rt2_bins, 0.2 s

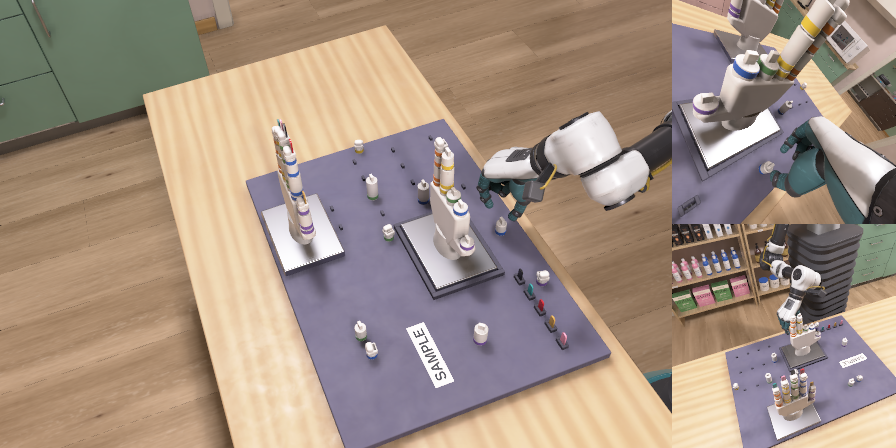R 332 -430 913, 0 0 -100, 34 -94 0, 17, tips 15 24 125, 15 70 126, 6 44 73, -10 40 64, -21 39 58. Base. Camera 873 133 1783, -25 -60 -76, -87 48 -9

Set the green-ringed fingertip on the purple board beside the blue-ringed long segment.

0 138 106 147 128 128 124 227 129 133 127 128 123 127 128 128 128 128 128 129 128 128 129 128 128 128
